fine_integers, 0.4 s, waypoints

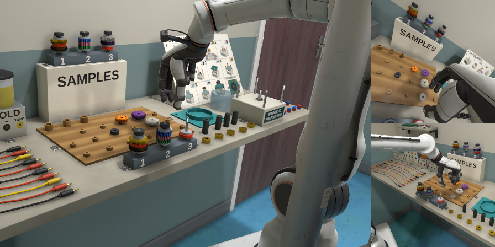R 574 42 123, -1 0 -100, 100 -8 -1, 50, tips 21 31 177, 34 102 178, 9 102 177, -14 57 89, -30 54 81. Base. Camera -360 558 463, 80 -49 -36, -49 -87 10
57363,4221,12329,-22964,-21289,84,5032,2129,3056,17656,3376,10232,17821,909,10206,17749,-1378,5720,8949,-2997,5440,8106,0,0,0

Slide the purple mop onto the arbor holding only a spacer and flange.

72219,7483,6969,-26643,-16572,15,4998,2142,3049,17659,3373,10239,17819,906,10286,17745,-1377,5727,9345,-3013,5534,8422,-3,2,1
